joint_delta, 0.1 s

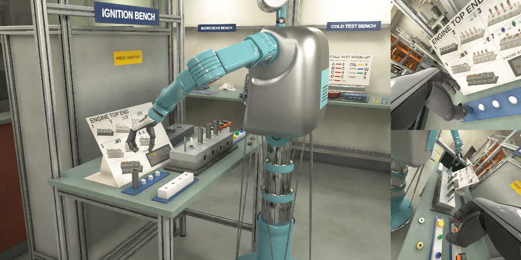R joints -36 56 45 122 97 -82 -52, 268 -400 264, 0 0 -100, 50 87 0, 22, tips 15 28 124, 24 65 126, 7 66 125. L joints 52 80 -81 111 30 -50 80, 419 438 156, 0 0 -100, -93 -38 0, 41, tips 15 -19 124, 24 -75 125, 6 -75 125. Torso joints 451. Base. Camera -393 1513 572, 46 -85 -25, -88 -48 0

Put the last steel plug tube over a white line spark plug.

R500500500500500500500499t500500501m500501500 L474487496410492568502501t500500500i500499500m500500500 B500500500
